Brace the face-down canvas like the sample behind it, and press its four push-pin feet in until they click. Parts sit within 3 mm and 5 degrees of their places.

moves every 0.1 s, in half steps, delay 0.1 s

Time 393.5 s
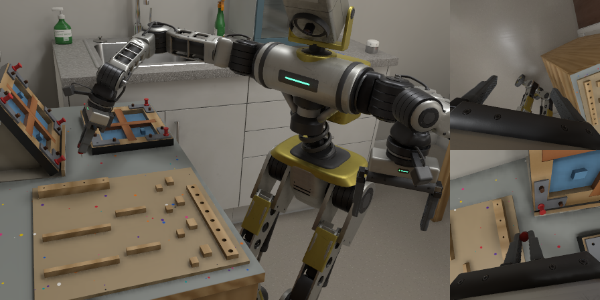C527 R413646528462591484463501593015e454585603 L585621423500600500404500529110e652586441

R512500599
R502500600
R494502601
R484504597
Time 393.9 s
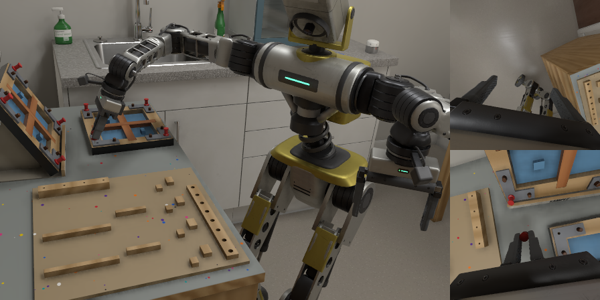C527 R416646551462591484462501593015e466590622 L585621423500600500404500529110e652586441

R479506590e553520546
R481520567e536522528
R489530541e522508518
R494522521501500501500e509504505
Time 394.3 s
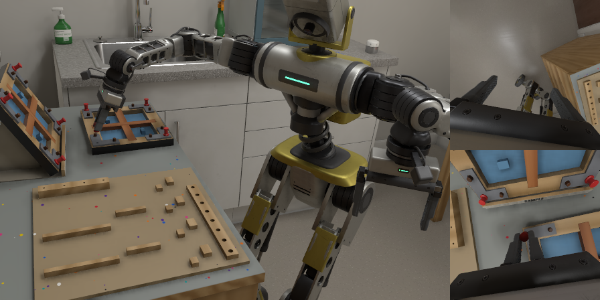C527 R412649568463591484462501593015e477594632 L585621423500600500404500529110e652586441

R497508506e503500503
hold
hold
hold
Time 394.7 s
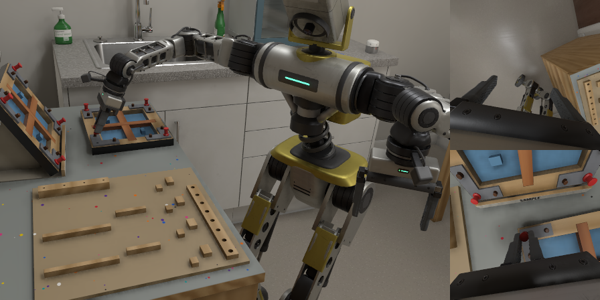C527 R411651569462591485462500593015e478594633 L585621423500600500404500529110e652586441

hold
R500514500
R501528499
R500528500
R500520500
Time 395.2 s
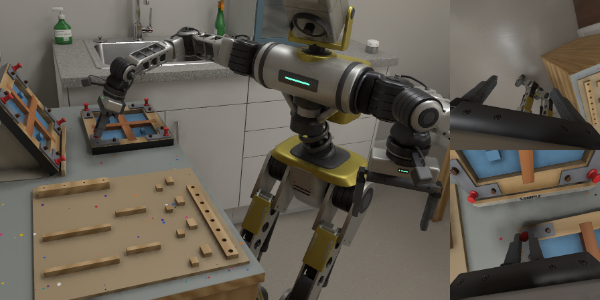C527 R412655569462591485462500593015e477594633 L585621423500600500404500529110e652586441

R500518500
R501520501
R501518501
hold
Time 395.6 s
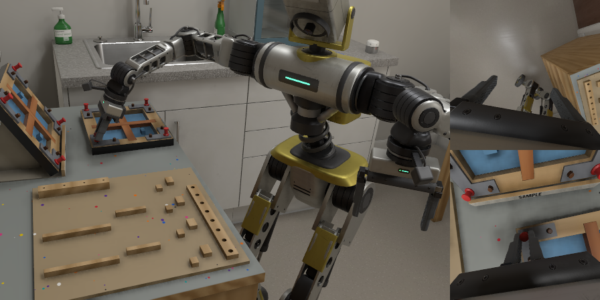C527 R411658569461591485462500593015e477593633 L585621422500600500404500529110e652586441

hold
R501508501500500497510
R501508501500500497509
hold
hold
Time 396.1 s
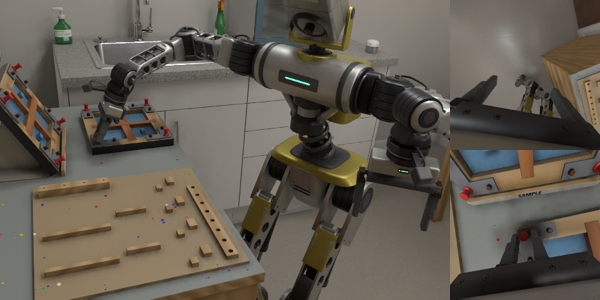C527 R412659569462591484463500593024e477594633 L585621423500600500404500529110e652586441

R500492500503500494500
R499482499506500484500
R499474499510500477500
R500472500512500475500
